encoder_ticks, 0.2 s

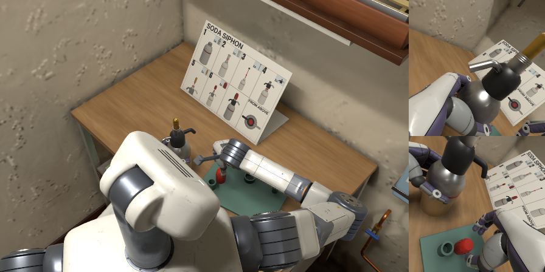R joints 29 48 -48 111 24 -68 50, 531 -226 98, 1 0 -100, 100 3 1, 45, tips 15 17 124, 23 77 126, 6 77 125, -10 40 66, -22 39 59. L joints 22 7 -45 76 -3 -9 104, 606 -106 105, 25 -93 -26, -97 -26 -1, 70, tips 15 -5 125, 21 -90 125, 4 -91 125, -12 -93 122, -28 -92 108. Torso joints 808. Base. Camera -269 -41 1240, 63 -10 -77, -17 -99 -1
2374,2590,1504,3312,2325,1270,2619,45,15,17,124,23,77,126,6,77,125,-10,40,66,-22,39,59,2294,2130,1536,2907,2015,1944,3230,70,15,-5,125,21,-90,125,4,-91,125,-12,-93,122,-28,-92,108,808,0,0,2048

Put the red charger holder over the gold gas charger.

2351,2577,1495,3272,2303,1320,2615,46,15,16,124,23,77,126,6,77,125,-10,40,65,-21,39,59,2295,2131,1535,2908,2017,1942,3231,56,16,-31,123,21,-78,126,4,-86,125,-12,-87,122,-28,-91,109,808,0,0,2048
